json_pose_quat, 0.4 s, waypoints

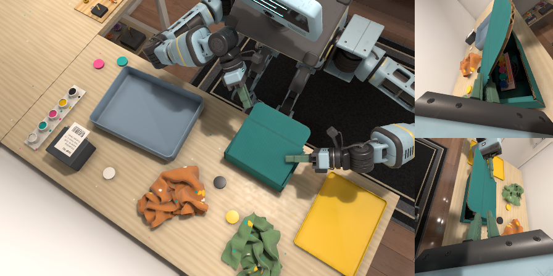R 446 48 212, 34 64 -69, 77 23 59, 13. L 507 248 127, 41 -85 -34, -57 6 -82, 6. Base. Camera 889 240 1124, -28 -24 -93, -54 84 -5
{"right": {"position": [0.446, 0.048, 0.212], "rotation": [0.022, -0.480, -0.784, -0.392], "gripper": 0.013}, "left": {"position": [0.507, 0.248, 0.127], "rotation": [0.015, 0.377, -0.727, 0.574], "gripper": 0.006}, "base": [0.000, 0.000, 0.000]}

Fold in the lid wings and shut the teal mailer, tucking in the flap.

{"right": {"position": [0.439, 0.150, 0.222], "rotation": [-0.114, -0.330, -0.857, -0.380]}, "left": {"position": [0.507, 0.248, 0.125], "rotation": [0.018, 0.378, -0.729, 0.571], "gripper": 0.000}}
